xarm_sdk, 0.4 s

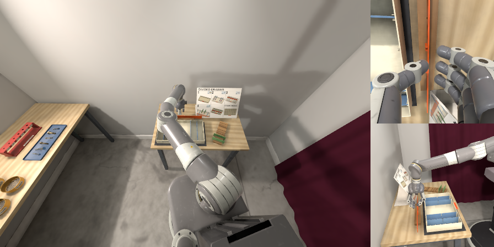R 814 -44 100, 11 -4 -99, 95 -31 11, 12, tips 0 -19 176, 30 16 178, 0 17 178, -30 16 178. Base. Camera 12 136 979, 59 -17 -79, -28 -96 0
arm.set_servo_cartesian([813.7, -44.5, 99.7, 173.5, 0.0, 72.1])
arm.set_gripper_position(66)
arm.move_thumb(0.0, -18.5, 175.6)
arm.move_index(30.3, 16.3, 177.6)
arm.move_middle(0.0, 16.6, 178.1)
arm.move_ring(-30.3, 16.1, 177.6)
base.move(0.0, 0.0, 0.0)

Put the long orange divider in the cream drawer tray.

arm.set_servo_cartesian([807.3, -53.2, 63.8, 173.5, 0.1, 72.6])
arm.set_gripper_position(67)
arm.move_index(30.3, 16.0, 177.5)
arm.move_middle(0.0, 16.1, 178.0)
arm.move_ring(-30.3, 15.8, 177.5)
base.move(-0.2, 0.0, 0.0)
